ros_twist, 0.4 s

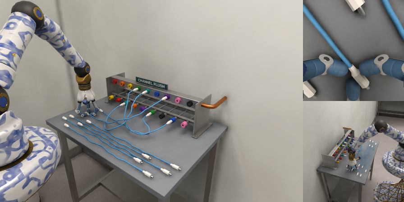R 496 218 -1, 0 0 -100, -39 92 0, 18, tips 0 -16 132, 15 8 132, -15 8 132. Base. Camera -45 -648 511, 71 58 -41, 63 -78 0

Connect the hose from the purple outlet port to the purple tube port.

twist: {linear: {x: 0.000, y: 0.000, z: 0.000}, angular: {x: 0.00, y: 0.00, z: 0.00}}
gripper: {position: 0.001}
thumb: {thumb_x: 0.000, thumb_y: 0.003, thumb_z: -0.002}
index: {index_x: -0.006, index_y: -0.005, index_z: -0.004}
middle: {middle_x: 0.006, middle_y: -0.003, middle_z: -0.005}
cmd_vel: {linear: {x: 0.000, y: 0.000}, angular: {z: 0.000}}
